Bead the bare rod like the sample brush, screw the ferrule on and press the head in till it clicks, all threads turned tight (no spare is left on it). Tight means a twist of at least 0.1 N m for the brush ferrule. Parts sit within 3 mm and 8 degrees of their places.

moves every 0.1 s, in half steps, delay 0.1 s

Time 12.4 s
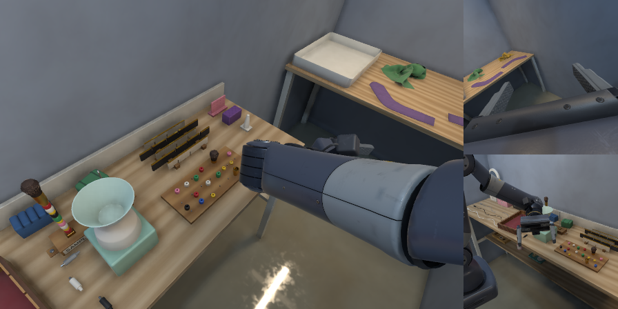C547 R579585321598517512512499401110e550517258

hold
B502497504
B507488513
R502500501 B514475524
B521464535
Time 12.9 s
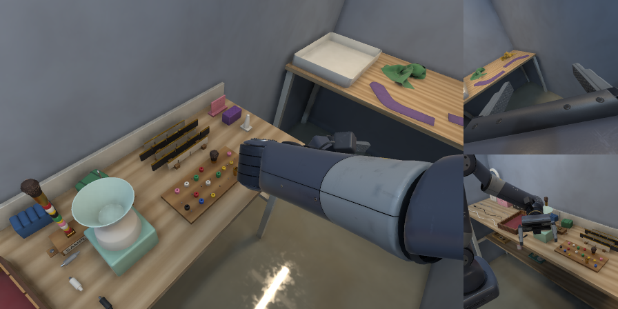C547 R577584324597517515515499401110e551517260

B527456545
B530451551
B531449553
B531450552
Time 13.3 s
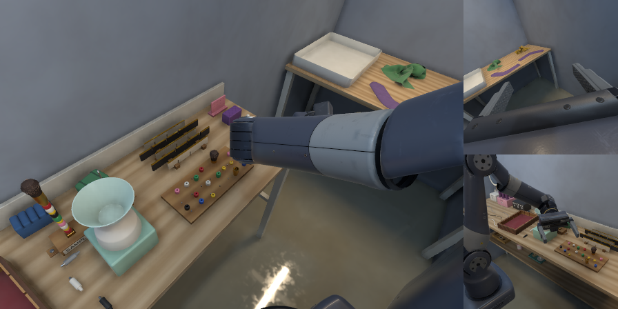C547 R571585346594517528529499404110e554517277

B529454548
B525459543
B519468533
B512480521
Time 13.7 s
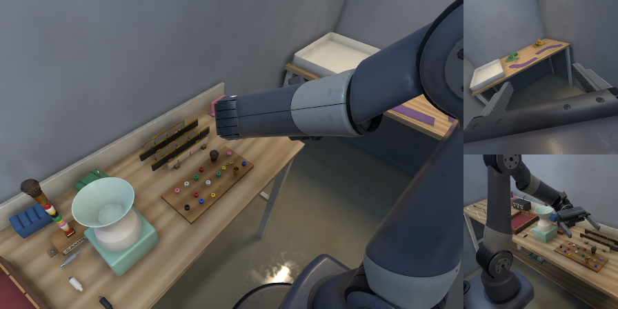C547 R562585367590517541542499409110e554517296

B505491510
hold
hold
hold
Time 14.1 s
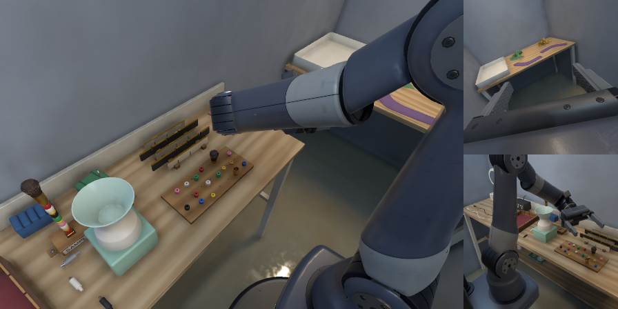C547 R560585370589517543544499410110e554517301

R501500502
hold
hold
hold
R492508503493488501460
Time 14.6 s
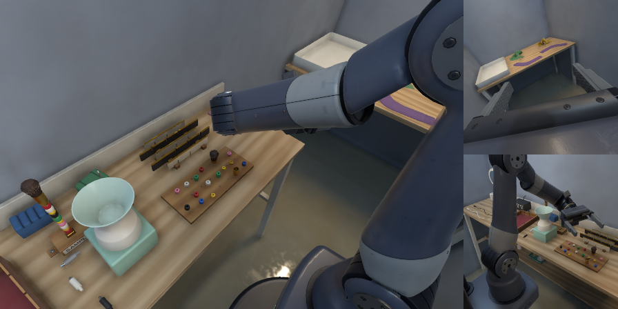C547 R560585370588517543544499410110e554517301

R483520508488472502460
R474528513483460501460
R467534513477454500460
R464538513476452501460
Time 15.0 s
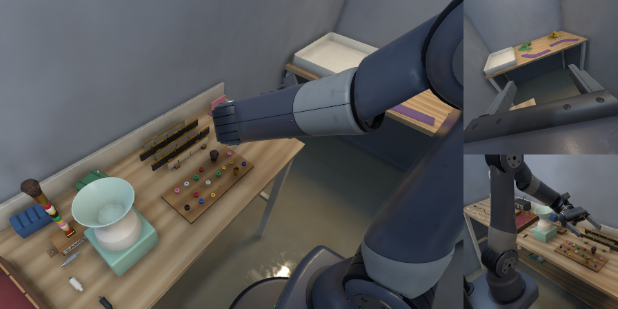C547 R556588371579521557560492420091e556516298

R463540514476450501460
R460542514474450500460
R457544511473450498460
R456546509475450497468
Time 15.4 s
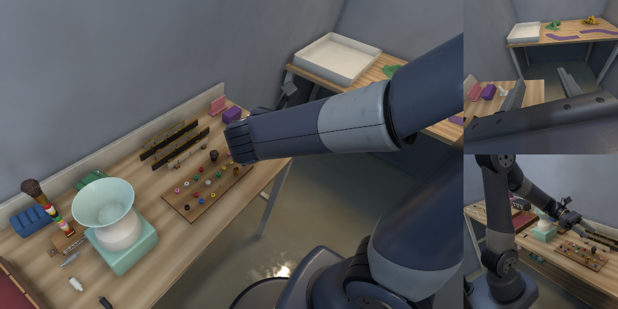C547 R548597374554534577584479450055e561515293

R456546509475450497500
R456548509475450497500
R453548509475450497500
R451550506475450497500
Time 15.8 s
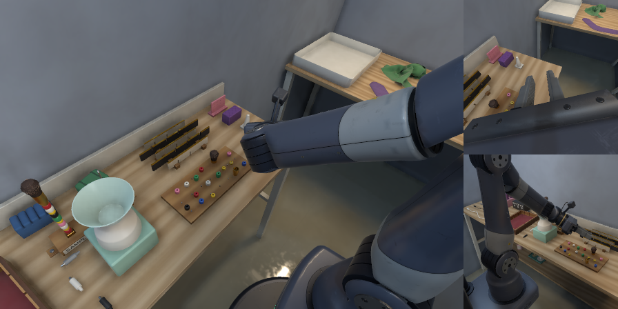C547 R538608376524549584595471490023e565514291

R451550506475450497500
R451552506476450496500
R450552504478450497500
R450552501476448499500
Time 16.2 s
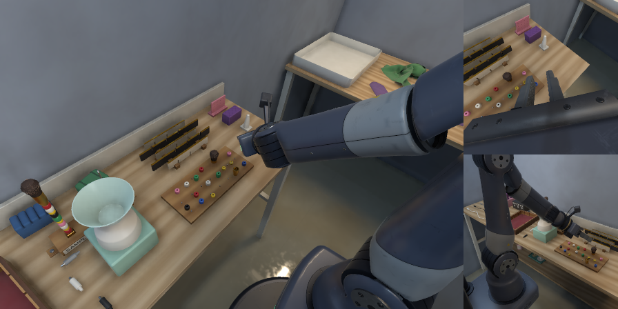C547 R527619378495564576590470531023e564514293

R453548502477450500500
R466534502484462502500
R479524499488476502500
R483516498493482501500
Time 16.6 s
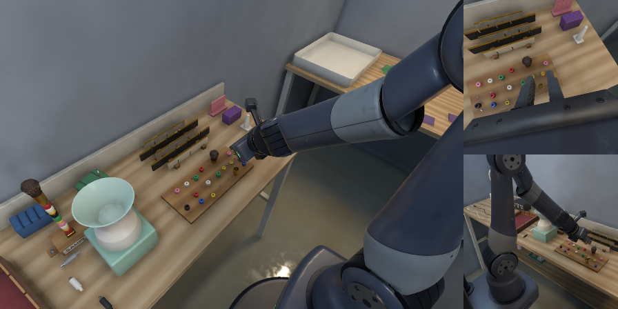C547 R517629378471575559573477564023e561516302

R483514501494482502500
R483516501495482504500
R482520499494480505500
R472530500491466507500
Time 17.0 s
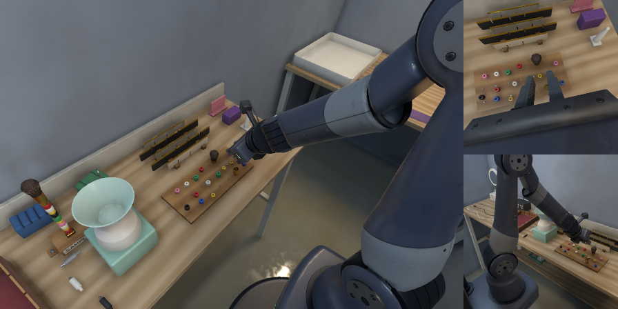C547 R514633378463578551563482575023e560518307

R459540500487454510500
R453544499487448513500
R458542498487450516500
R469532496490460513500
